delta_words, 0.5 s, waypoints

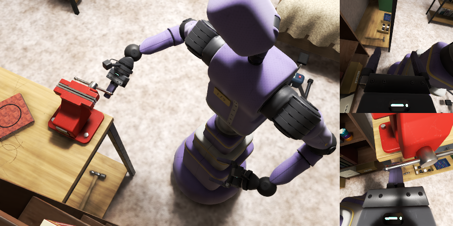R -223 930 501, -53 41 -74, -82 -1 58, 0. L 171 1027 249, -84 36 41, 42 -5 91, 68. Camera 1819, 0 91 42, 100 0 0

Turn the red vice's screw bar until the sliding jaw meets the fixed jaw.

R right 25 up 6 away 57 tipaway 0 open 40 L right 0 tipaway 0
